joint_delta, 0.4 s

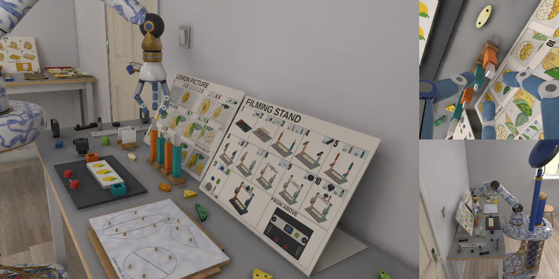R joints 2 37 -28 93 21 55 -38, 524 -192 190, 1 0 -100, 100 1 1, 41, tips 0 -29 146, 25 14 146, -25 14 147. Torso joints 591. Base. Camera 86 -1207 476, 51 79 -33, 85 -53 4

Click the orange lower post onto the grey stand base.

R498548507529535432477500t500500500i500500500m500500500 B500500500
